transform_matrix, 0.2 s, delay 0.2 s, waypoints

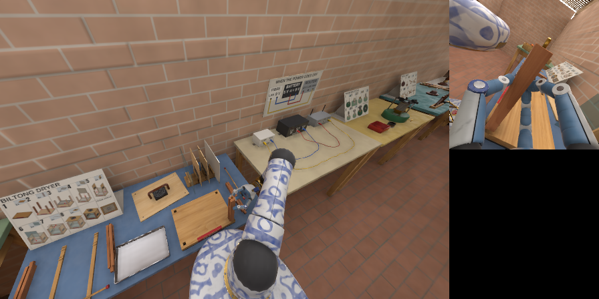R 335 -99 903, -14 99 -1, 99 14 1, 18, tips 0 -27 147, 8 9 142, -8 9 142. Base. Camera 14 112 1616, 66 -35 -67, -47 -88 0
matrix: -0.010 0.990 -0.139 0.335 0.013 0.139 0.990 -0.099 1.000 0.008 -0.014 0.903; gripper: 0.018; thumb: 0.000 -0.027 0.147; index: 0.008 0.009 0.142; middle: -0.008 0.009 0.142
base: 0.000 0.000 0.000

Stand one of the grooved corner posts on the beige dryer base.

matrix: -0.006 0.992 -0.129 0.335 0.022 0.129 0.991 -0.099 1.000 0.003 -0.023 0.903; gripper: 0.019; thumb: 0.000 -0.028 0.147; index: 0.009 0.009 0.141; middle: -0.009 0.009 0.142
